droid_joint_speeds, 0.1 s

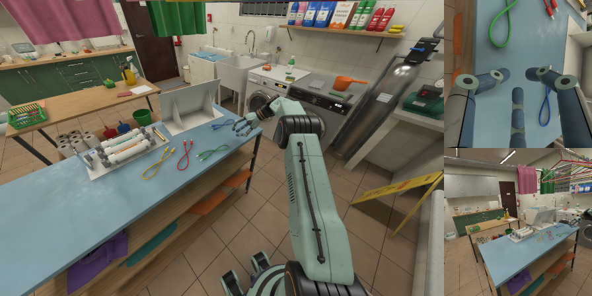R joints 33 54 48 53 81 -47, 632 -205 82, 34 64 -69, 93 -13 34, 26, tips 0 -21 146, 18 10 147, -18 10 147. Torso joints 220. Base. Head -26 44. Camera 49 174 612, 65 -31 -69, -44 -90 0

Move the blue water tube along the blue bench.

[0.04, 0.06, -0.07, 0.06, 0.02, 0.05, 0.81, 0.000, 0.000, 0.000, 0.000, 0.000, 0.000, 0.000, 0.000, 0.000, 0.000, 0.000, 0.000, 0.00, 0.00, 0.00]
